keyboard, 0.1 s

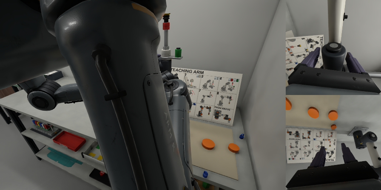R 86 348 542, 14 71 69, -99 8 11, 51. L 60 240 720, 56 6 83, 12 -99 -1, 84. Base. Camera 585, -2 51 86, 100 5 0

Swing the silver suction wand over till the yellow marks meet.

R> d11 r13 w4 i2 q2 j1 x40 L> a7 r1 s10
